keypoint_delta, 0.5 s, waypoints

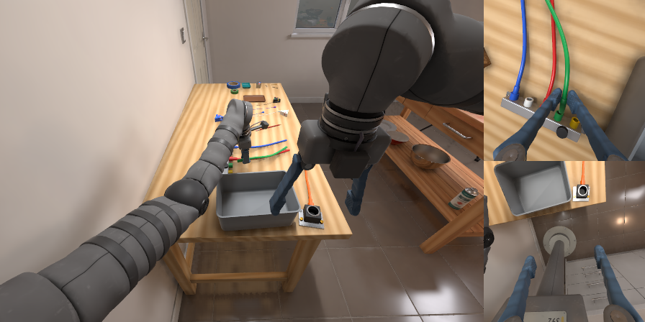R 129 291 210, 0 100 0, 100 0 0, 124. L 16 549 640, 10 97 21, 21 19 -96, 12. Camera 614, 0 66 75, 100 0 0

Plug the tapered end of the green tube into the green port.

R500500500 L507532500472499507485503485
